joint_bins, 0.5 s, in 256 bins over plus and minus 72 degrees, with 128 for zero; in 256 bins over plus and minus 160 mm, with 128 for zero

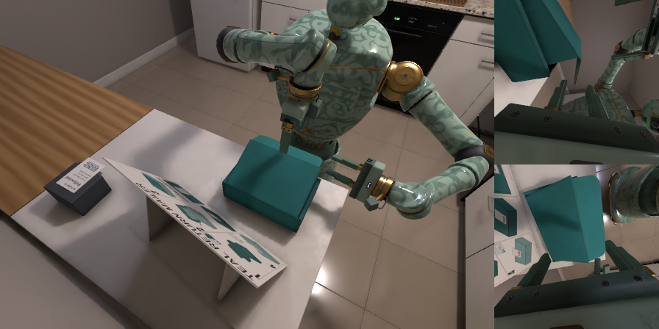R joints 131 1 -83 68 -121 132 113, 539 33 1030, 3 -1 -100, -100 1 -3, 104. L joints 66 62 -54 105 -44 74 -40, 484 154 922, -15 -99 -7, -41 0 91, 36. Torso joints 157. Base. Camera 1014 156 1469, -57 -31 -76, -49 87 1

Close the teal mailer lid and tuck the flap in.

128 128 128 128 128 128 128 240 128 121 126 132 126 117 135 83 128 128 128 128
